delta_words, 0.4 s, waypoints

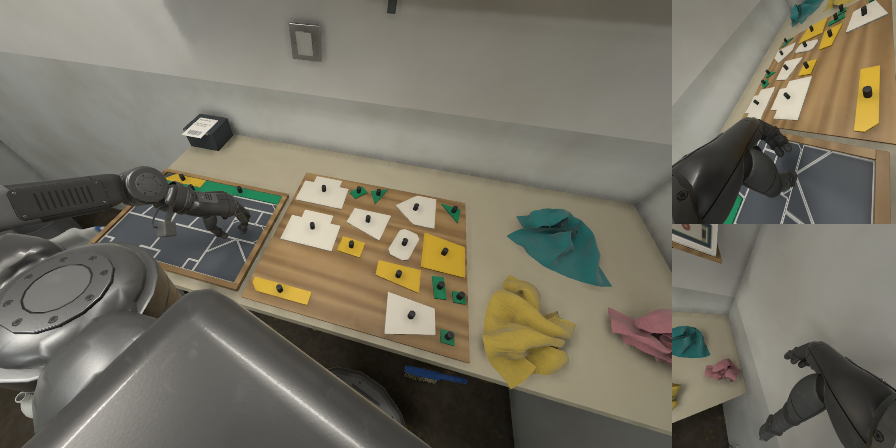R 584 -22 -29, 0 100 0, 89 0 45, 96, tips 15 -12 123, 21 106 124, 4 106 125, -13 107 122, -28 104 102. L -262 533 391, 1 100 2, -88 1 -48, 27, tips 15 -26 124, 24 -67 126, 7 -68 125, -10 -40 66, -21 -39 60. Base. Head 33 52. Camera 601, 0 79 61, 100 0 0

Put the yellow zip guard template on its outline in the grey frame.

R right 0 L right 73 down 1 near 76 cw 34 tipleft 1 open 1t500500500i500500500m500500500r500500500l501500499 B500500500
